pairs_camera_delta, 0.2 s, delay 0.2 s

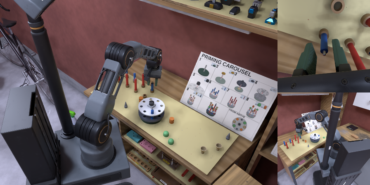R 80 -59 1384, 1 77 64, -98 -11 15, 32. Base. Camera 922, -2 -77 -64

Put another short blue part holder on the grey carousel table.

position x=+0 y=+7 z=+6 rotation rx=+0.1 ry=+0.1 rz=+0.0
